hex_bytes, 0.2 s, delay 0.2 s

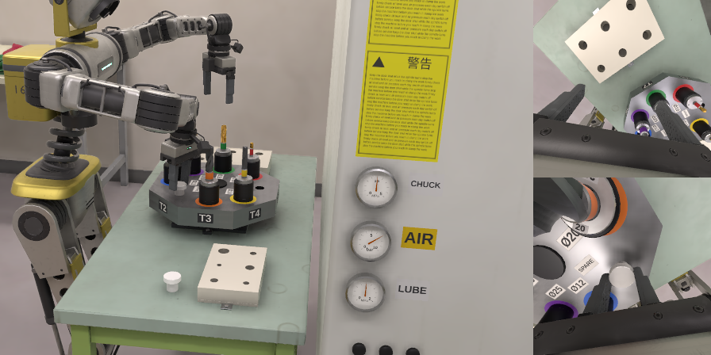R -199 652 1633, -8 100 6, -53 0 -85, 36. L -123 499 1976, 0 100 0, 60 0 -80, 110. Base. Camera 767, 2 36 93, 100 -5 0

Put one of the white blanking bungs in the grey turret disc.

8037FF821800800800FF6800800800800800800005800800800
